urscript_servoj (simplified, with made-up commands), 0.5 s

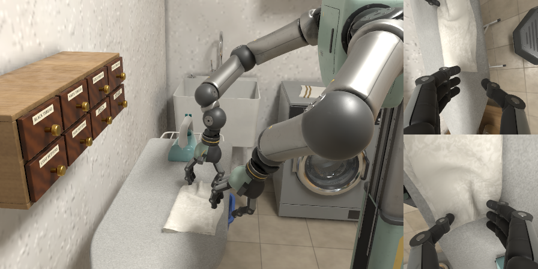R joints 61 28 -92 95 -72 -35 161, 474 -110 904, 15 -2 -99, 98 -15 15, 61, tips 0 -41 145, 23 38 147, 0 38 147, -23 38 146. L joints 65 65 -115 135 -16 -48 102, 382 168 981, 45 -27 -85, -83 23 -51, 39, tips 0 29 145, 23 -28 147, 0 -28 146, -23 -28 147. Torso joints 924. Camera 370 1085 1546, 8 -93 -37, -100 -10 1
right: servoj([1.0594, 0.4950, -1.6054, 1.6648, -1.2553, -0.6176, 2.8022])
right: rq_move(132)
right: set_thumb([0.000, -0.041, 0.145])
right: set_index([0.023, 0.038, 0.147])
right: set_middle([0.000, 0.038, 0.147])
right: set_ring([-0.023, 0.038, 0.146])
left: servoj([1.1425, 1.1360, -2.0114, 2.3515, -0.2817, -0.8345, 1.7821])
left: rq_move(175)
left: set_thumb([0.000, 0.029, 0.145])
left: set_index([0.023, -0.028, 0.147])
left: set_middle([0.000, -0.028, 0.146])
left: set_ring([-0.023, -0.028, 0.147])
set_torso([0.924])

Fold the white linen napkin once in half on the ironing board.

right: servoj([1.0703, 0.4591, -1.5743, 1.5282, -1.2874, -0.4686, 2.7197])
right: rq_move(102)
right: set_thumb([0.000, -0.052, 0.145])
right: set_index([0.023, 0.044, 0.147])
right: set_middle([0.000, 0.043, 0.147])
right: set_ring([-0.023, 0.044, 0.146])
left: servoj([1.1423, 1.1366, -2.0116, 2.3530, -0.2816, -0.8362, 1.7818])
left: rq_move(174)
left: set_index([0.023, -0.027, 0.147])
left: set_ring([-0.023, -0.028, 0.146])
